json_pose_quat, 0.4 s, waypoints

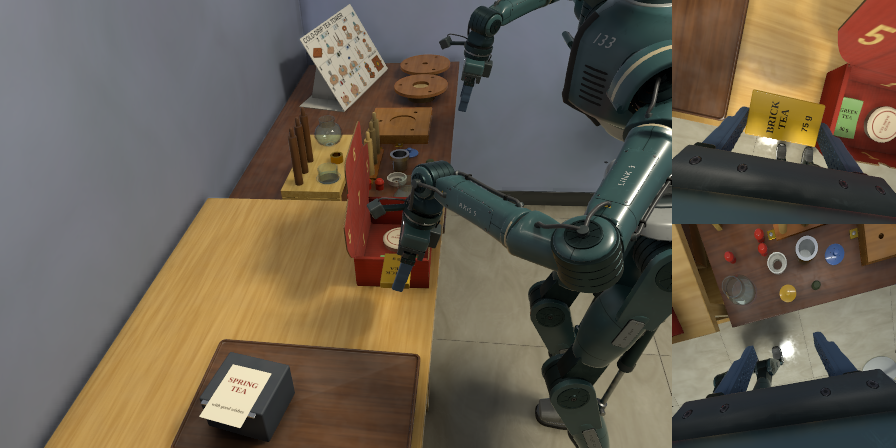R 332 -365 190, 22 -2 -97, -12 -99 0, 75. L 484 244 124, 30 -2 -95, -6 -100 1, 88. Base. Camera 432 1156 878, 15 -81 -57, -99 -11 -10
{"right": {"position": [0.332, -0.365, 0.190], "rotation": [0.005, 0.992, -0.058, 0.113], "gripper": 0.075}, "left": {"position": [0.484, 0.244, 0.124], "rotation": [0.007, 0.988, -0.029, 0.154], "gripper": 0.088}, "base": [0.000, 0.000, 0.000]}

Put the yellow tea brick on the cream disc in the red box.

{"right": {"position": [0.332, -0.365, 0.191], "rotation": [0.004, 0.992, -0.058, 0.112]}, "left": {"position": [0.493, 0.098, 0.125], "gripper": 0.086}}
